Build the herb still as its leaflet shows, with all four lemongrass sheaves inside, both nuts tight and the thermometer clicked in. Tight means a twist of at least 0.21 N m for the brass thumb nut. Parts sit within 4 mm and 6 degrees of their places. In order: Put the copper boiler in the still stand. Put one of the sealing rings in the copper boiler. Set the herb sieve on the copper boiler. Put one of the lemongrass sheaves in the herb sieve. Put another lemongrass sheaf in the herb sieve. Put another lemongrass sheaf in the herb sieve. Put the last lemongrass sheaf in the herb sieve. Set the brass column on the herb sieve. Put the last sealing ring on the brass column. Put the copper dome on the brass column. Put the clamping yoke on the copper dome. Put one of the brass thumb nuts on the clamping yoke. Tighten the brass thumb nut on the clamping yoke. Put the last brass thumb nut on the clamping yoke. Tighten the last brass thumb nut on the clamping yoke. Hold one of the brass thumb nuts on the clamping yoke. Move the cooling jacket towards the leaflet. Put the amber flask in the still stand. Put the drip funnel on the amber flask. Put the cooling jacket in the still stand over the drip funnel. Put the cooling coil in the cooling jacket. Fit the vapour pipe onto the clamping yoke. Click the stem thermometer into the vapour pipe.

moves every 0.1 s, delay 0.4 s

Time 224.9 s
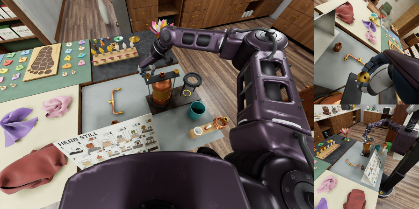C562 R487597342501600499400501493023t513521604i518556606m503556606r489550602l477551592e565544312

R499508499
R499508499500502500500
R499505499501514500500
R499502499501528500500
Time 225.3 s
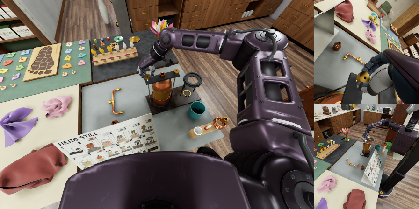C562 R486599342500600501400501494023t513521604i518556606m503556606r489550602l477551592e565545312

R500500498500535500500e503470496
R499500498500533501500
R499500499500521501500t504513496
hold
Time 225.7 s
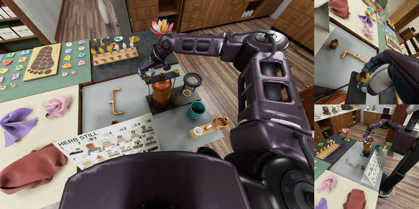C562 R486602342501600502401501514022t512521604i518556606m503556605r489550602l477551592e567543311

R500500499500502500500
hold
hold
Rt503510498i499492498m500496499
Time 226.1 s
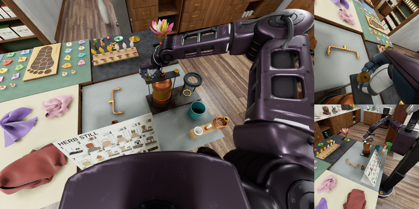C562 R487601342500600501410499544022t511521604i518556606m503556606r489550602l477551592e567535310

Rt501503499i500497499m500499499
Rt500499500i500501500m500501500r500501500l500501500
R499500498t500497500i500503500m500503500r500504500l500504500
Rt500495500i500505500m500505500r500506500l500506500
Rt500495500i499506499m500506499r500511500l500509500
Rt501497501i499504500m500503500r500509500l500509500
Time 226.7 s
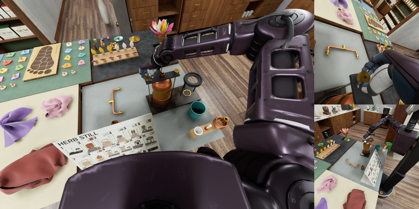C562 R487601342500600501410499545024t512521604i519557606m503557606r489550602l477551592e567535310

Ri499501500r500506500l500507500
R500499502i500499500
R506500514t500501500
R510501523499500499500
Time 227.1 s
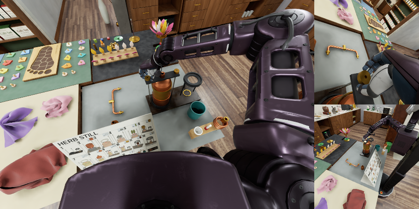C562 R487601342500600501410499545035t512516604i518564605m503563605r489561602l477561592e566535310

R498501510
R481500488e487494504
R475500467e486488503
R481499458e494489500
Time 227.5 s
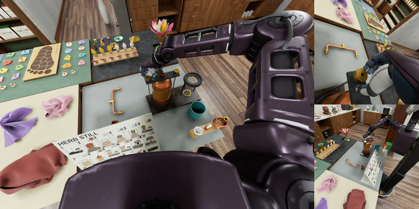C562 R489601347501600501410500545035t513516605i518563605m503563606r489563602l477564592e567536310

R495499466t505505500e505494497
R511499486e513499495
R522500513e516500494
R524501533e512503496
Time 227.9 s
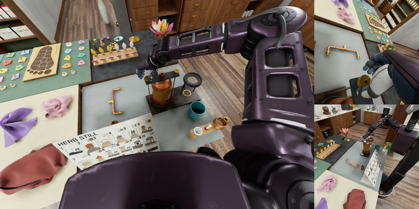C562 R483602339501600500410501544038t510513605i518563605m503563606r489563602l477564592e563534311

R516501540e503506500
R504501533m500494499e493507504
R488500509500500500500i499495499m500498499e487501505
R476499483i500499500e485492504
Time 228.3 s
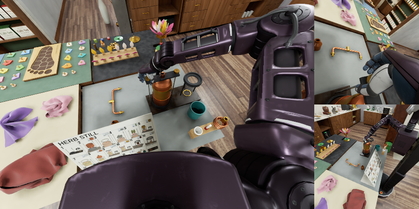C562 R489602340501600500410500544037t513516605i518563605m504568606r490565602l477564592e568533310

R475499464e487487502
R483499458
R499500472
R515500493t500501500
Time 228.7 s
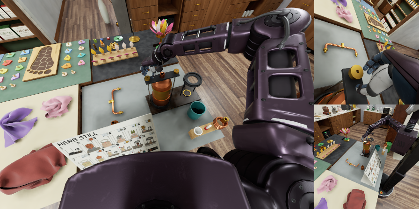C562 R487602346500600500410501544034t513516605i518562605m503562605r489563602l477564592e565534310

R523500518
R522500536
R513500539
R501501529
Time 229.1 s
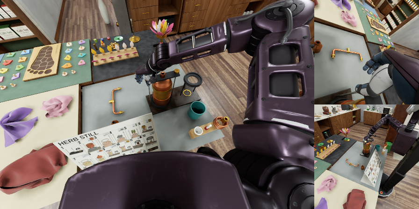C562 R485602334501600500410500544034t513516605i518563606m503562605r489563602l477564592e565531310

R485500503e485497505
R474499478e480486504
R476498462
R486499459
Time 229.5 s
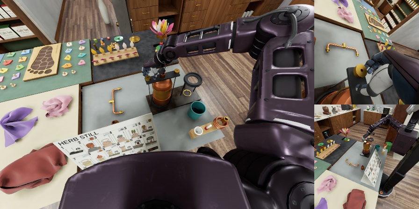C562 R490602346501600500410501544035t513516605i518564606m503563605r489563602l477564592e567533310

R503500475
R517500498
R524500523
R521500539
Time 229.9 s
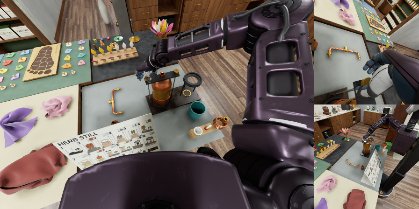C562 R482602337501600500410501544036t512514605i518563606m503563605r489563602l477564592e561530311

R510501538m500498500
R497501524m500496500
R482500497m500499500e484494504
R474499473e481483502
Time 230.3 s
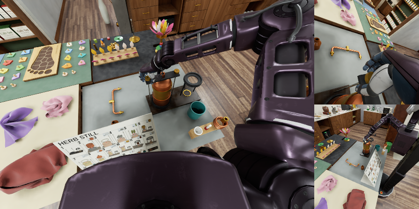C562 R489602342500600500410500544037t512516605i519565606m503566606r489564602l477564592e566530310

R478498460e487481499
R489499461e497490498
R506500480e511498496
R520500504e521507495
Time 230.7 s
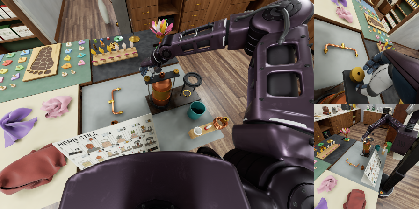C562 R485602345501600500410501544035t511515605i518563606m503562605r489563602l477564592e562531310

R524500527e517510497
R520501540
R508501536r500495499
R494501519r500499500
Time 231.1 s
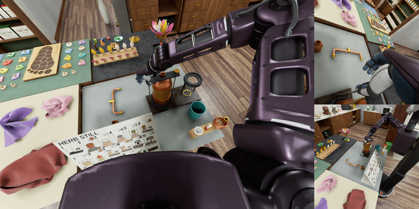C562 R486602335500600500410500544034t512516605i518563606m503562605r490565602l477564592e564527310

R480500492
R473499469
R480498459e488483499
R490498462e499489497
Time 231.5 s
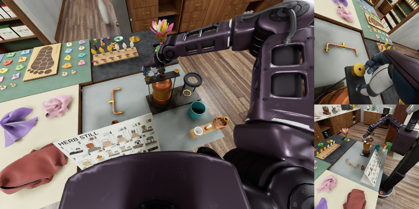C562 R489603347500600500410501544035t512516605i518563606m503563605r490563602l477564592e564532310

R499500478e504497498
R501500492e503500499
hold
R498500499
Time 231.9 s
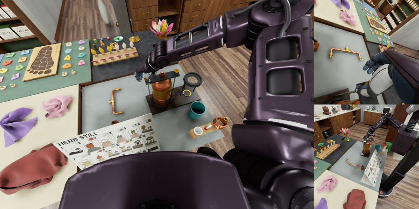C562 R482602336501600501410501544035t512515605i518563606m503563605r489563602l477564592e559527311

R500500500
R510500508
R521500519500500501500e519507496
R522500532e517513498
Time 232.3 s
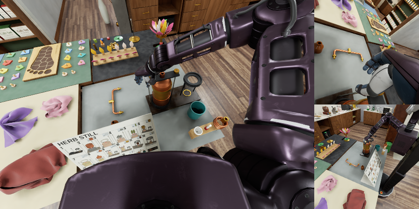C562 R482602332501600500410500544035t512516605i518563606m503563605r489563602l477564592e560526310

R517501540
R504501532
R489500513
R477499485
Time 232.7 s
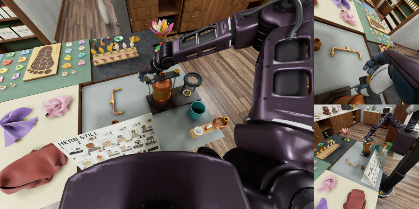C562 R488602340499600500410500544037t512516605i518563606m504567606r489565603l477564592e566529310

R474498465
R484499459e491483498
R496499467t505506500e503492497
R512500491e516504496
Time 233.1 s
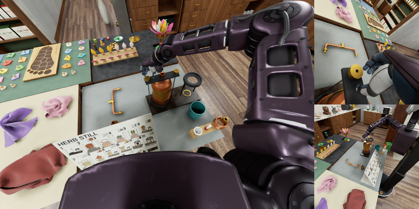C562 R485603345500600500410500544035t511515605i518563606m503563605r489563602l477564592e561530310

R523500516t501501500e521508495
R523501534e513510498
R515501540
R500501527
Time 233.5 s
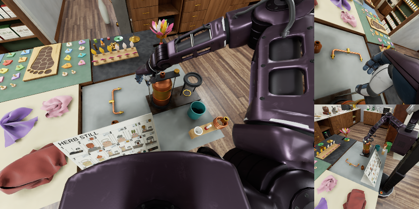C562 R483602334500600501410500544034t512516605i518563606m503563605r489563602l477564592e561526311

R485500507
R475499480
R475498462e489490501
R486499459t503502500e500497499
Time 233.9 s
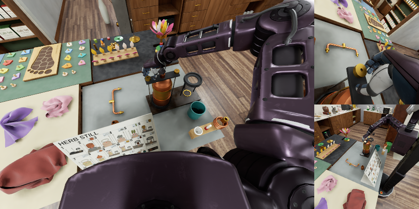C562 R490603347500600500410500544035t513516605i518564606m503563605r489563602l477564592e566531310

R500499471t504506500e508499497
R516500497t501502500e513498495
R524500521e514500495
R520500536t500499500e510507498
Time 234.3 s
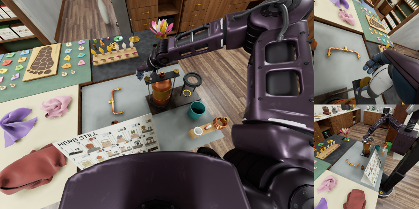C562 R482603338500600500410500544037t511514605i518563606m503563605r489563602l477564592e560529311

R512501539e501514503
R497501523e491508505
R483500500e484497505
R475498475e482487503
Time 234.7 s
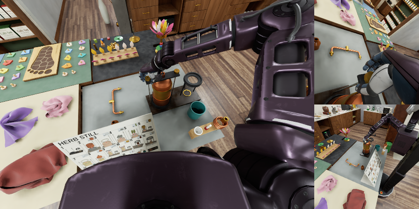C562 R489602342499600500410499544036t513516605i519565606m504566606r489564602l477564592e566530310

R476499460e491492501
R488499461t504503500e503499499
R504499476t503504500
R518500502t500502500
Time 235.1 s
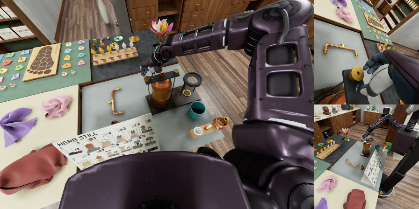C562 R485603344500600500410500544038t509513605i518563606m503563605r489563602l477564592e561530310

R524501525
R519500538
R510501538
R494501519
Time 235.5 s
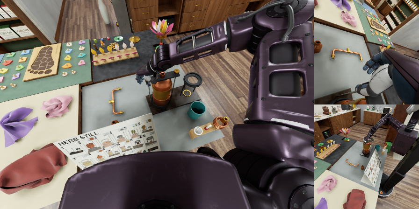C562 R485603335500600500410499544034t513516605i518563606m503563605r490564602l477564592e564529310

R480500495
R474499471e480482502
R478499459t501500500
R491499463
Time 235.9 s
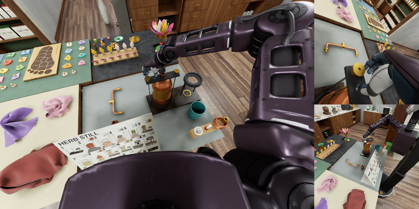C562 R489603348499600500410500544034t512516605i518563606m503563605r489563602l477564592e564533310

R507499480
R521500508e520506495
R525500530e517511497
R517501539
